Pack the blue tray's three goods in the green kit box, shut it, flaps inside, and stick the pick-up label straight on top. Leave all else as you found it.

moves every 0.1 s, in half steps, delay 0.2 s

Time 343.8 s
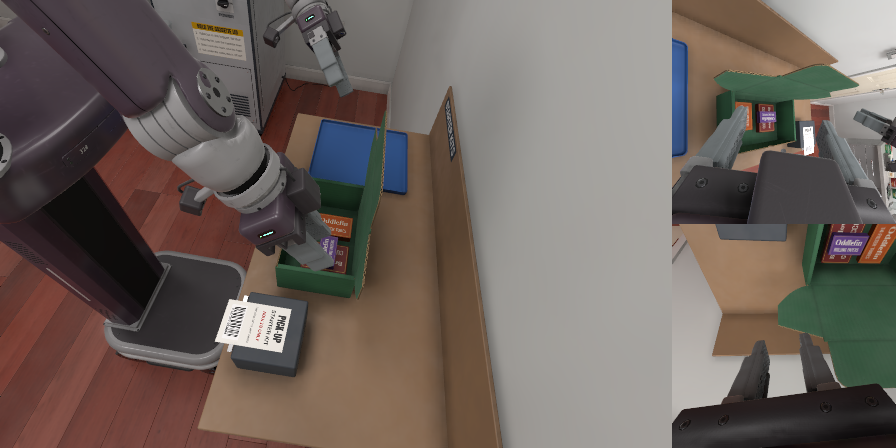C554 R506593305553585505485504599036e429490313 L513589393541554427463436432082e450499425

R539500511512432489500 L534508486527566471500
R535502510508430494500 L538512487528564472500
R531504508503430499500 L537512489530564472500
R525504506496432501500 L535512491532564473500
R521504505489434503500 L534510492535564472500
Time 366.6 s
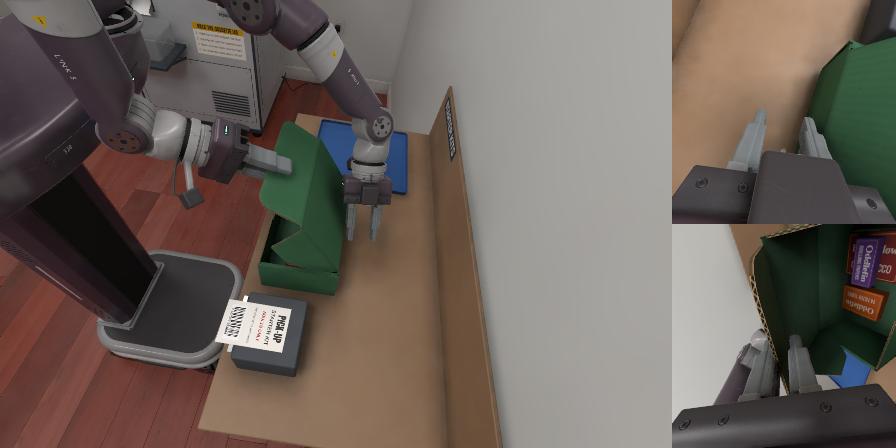C554 R489603350588545515454589506016e423510336 L528645345502584445400500496040e475553392

R498498499
R498498499500500500484
hold
hold
hold
R498500499499500497500
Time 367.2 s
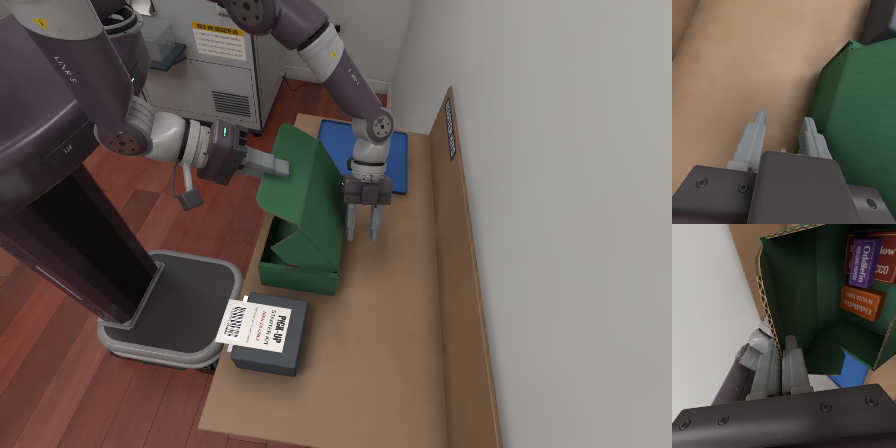C554 R489603350588545515454589506007e423510336 L528645345502584445400500496040e475553392

R496506501497500484500
R494512500496502469500
R493516502496500461500
R494518500495500458500
R494518500495500458500e543600535
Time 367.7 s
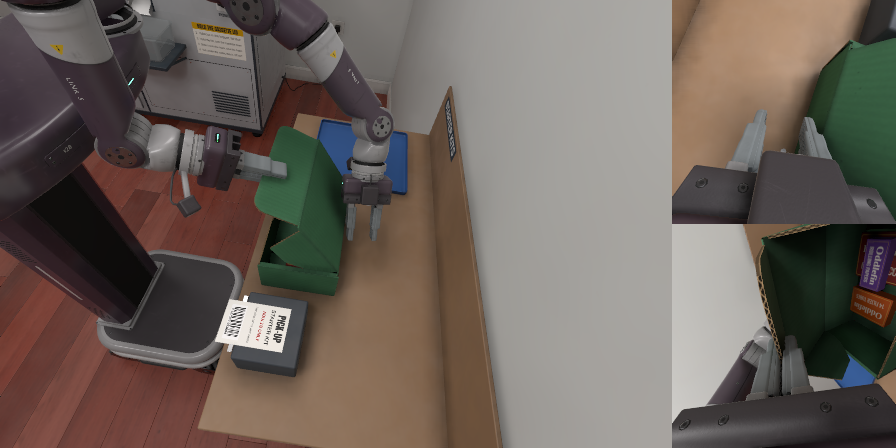C554 R488605350594531514468595504007e425517338 L528645345502584445400500496040e475553392

R494518500493500458500
R497520501493500458500
R497518501495500458500
R497516501496500463500
R497512501496500469500
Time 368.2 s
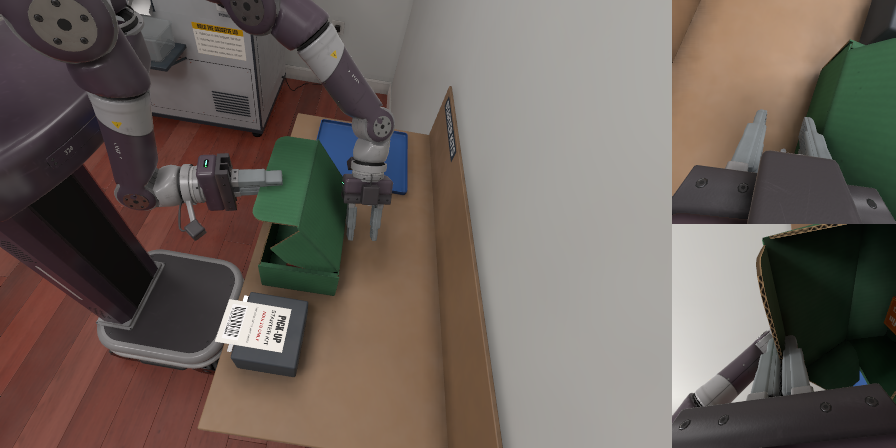C554 R487610350599494513506600499007e432542345 L528645345502584445400500496039e475553392

R498508499
R498502499497500495500
hold
hold
R500500500498500499516
hold
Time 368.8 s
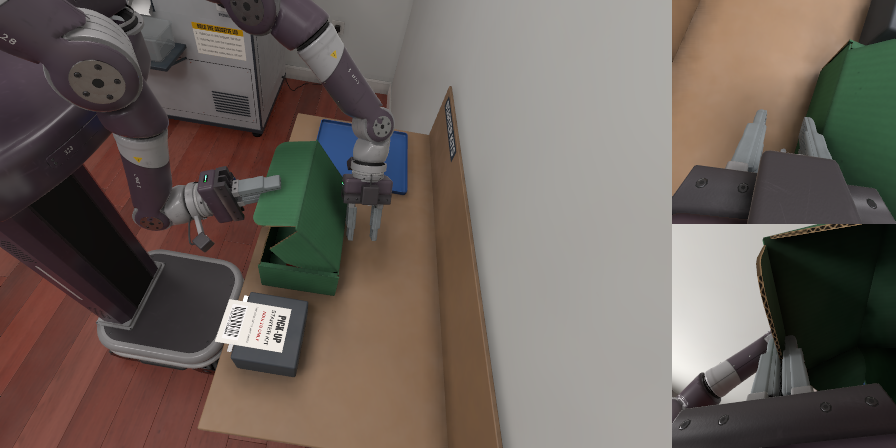C554 R487612350596477513524597497007e433557345 L528645345502584445400500496040e475553392

hold
hold
R499506502502500507500
R501522503502502520500
R503528503503506528500
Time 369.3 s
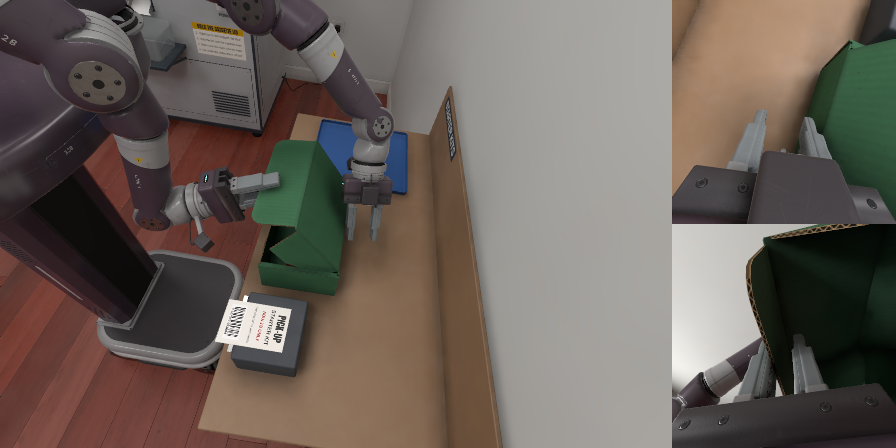C554 R487612350596477513523597497023e433558345 L528645345502584445400500496040e475553392

R502524501504508533500
R500516500504508527500
hold
hold
R501500498501500503500
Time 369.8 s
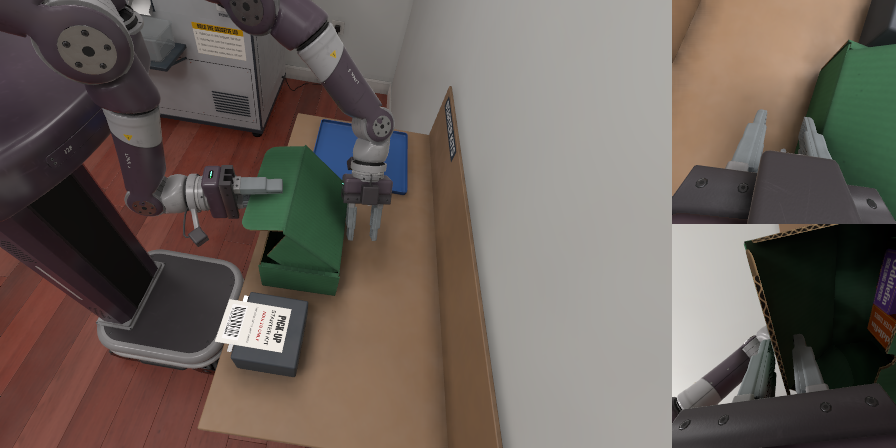C554 R487618351600499508501600499023e432551348 L528645345503584445400500496039e475553392

R498498499
hold
hold
hold
R498498499500500500540
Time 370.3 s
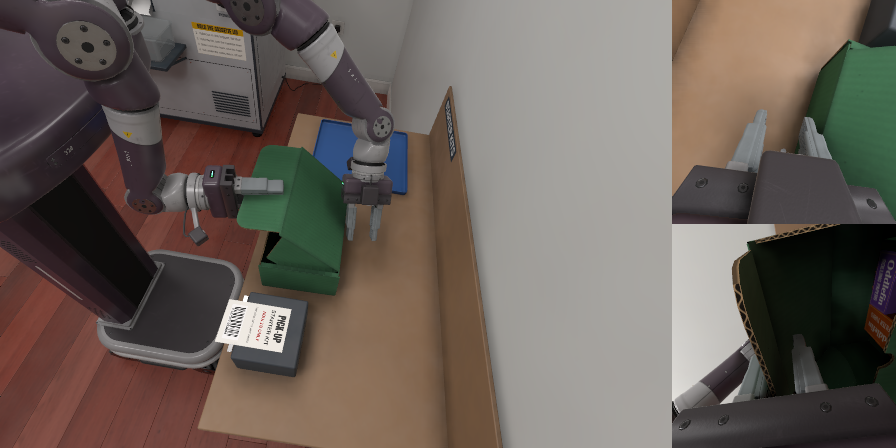C554 R488618351600500508500600500023e432550348 L528645345502584445400500496040e475553392

R498498499500500500540
R498500499500500500540
R497500501500500500535
hold
hold
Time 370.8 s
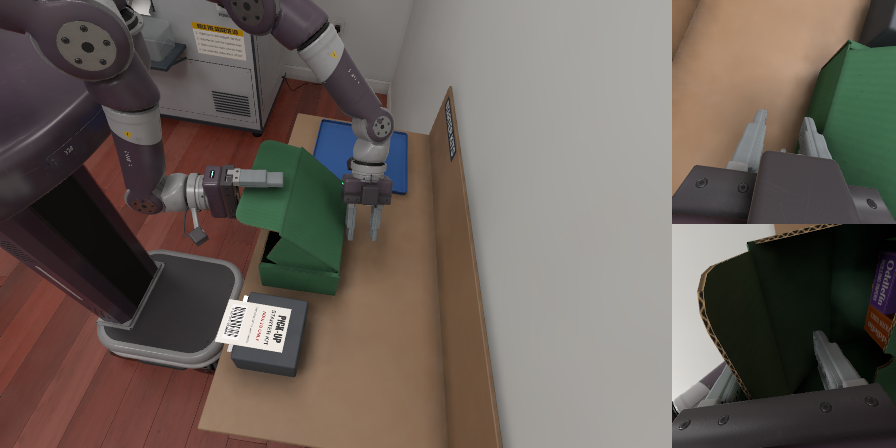C554 R488618351600500508500600500080e432550348 L528645345502584445400500496040e475553392

R500496500499500502500
R503490499501504517500
R505484497502508532500
R506482496503512541500
R506484496502512543500
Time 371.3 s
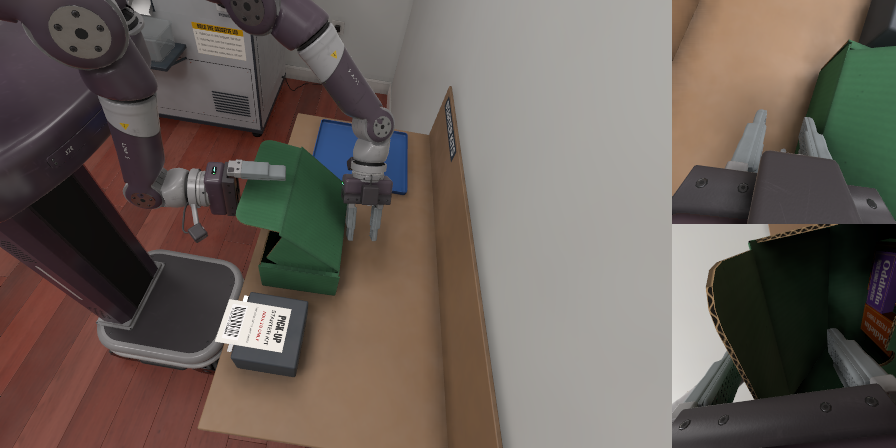C554 R488617351599508506492600500094e432546349 L528645345502584445400500496040e475553392

R505486497501512542500
R507488498501512542500
R507490498499512542500
R504492499499510542500
R504494499499510540500
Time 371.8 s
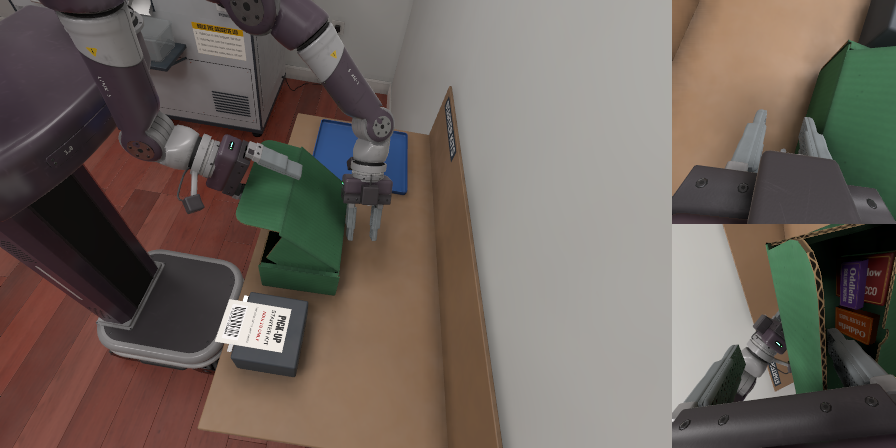C554 R490614350589545497455589505094e429522347 L528645345502584445400500496040e475553392

R504494501499508534500
R499496502500504519500
R498496499500502506500
R498498499
hold
